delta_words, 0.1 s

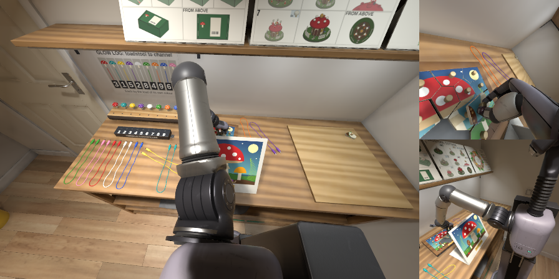R 70 618 527, 0 100 0, 98 -1 18, 3, tips 13 27 105, 13 47 106, 5 38 54, -8 36 48. Base. Head -85 52. Camera 683, 0 79 61, 100 0 0

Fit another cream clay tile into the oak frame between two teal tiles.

R right 1 tipaway 0 close 2t501507497i501493498m500500500r500500500 B540499500
